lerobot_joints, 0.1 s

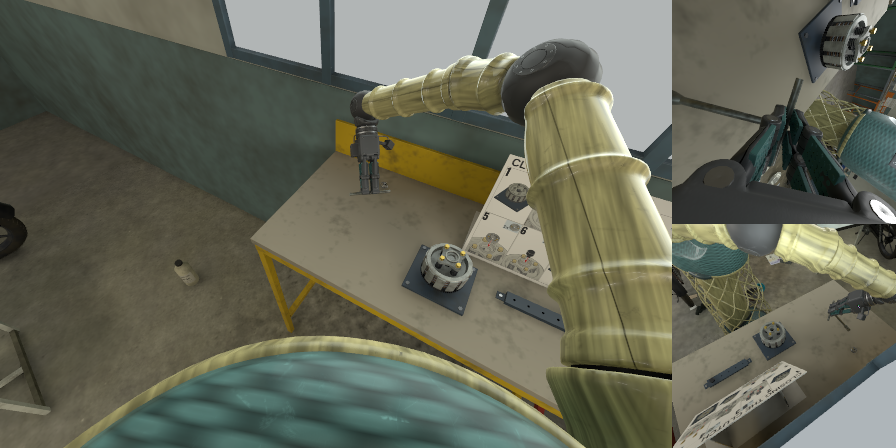R joints 104 3 44 64 -32 -99 -64, 751 8 143, -67 -18 -72, -70 -17 70, 8. Torso joints 736. Base. Camera 126 10 729, 63 10 -77, 15 -99 0
{"j1.pos": 104.4, "j2.pos": 3.0, "j3.pos": 43.6, "j4.pos": 64.0, "j5.pos": -32.0, "j6.pos": -98.7, "j7.pos": -64.2, "grip.pos": 7, "t1.pos": 735.6, "forward.pos": 0.0, "left.pos": 0.0, "turn_left.pos": 0.0}

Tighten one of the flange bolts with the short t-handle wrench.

{"j1.pos": 102.9, "j2.pos": 3.2, "j3.pos": 43.9, "j4.pos": 61.6, "j5.pos": -25.6, "j6.pos": -102.7, "j7.pos": -59.0, "grip.pos": 0, "t1.pos": 735.7, "forward.pos": 0.1, "left.pos": 0.0, "turn_left.pos": 0.0}
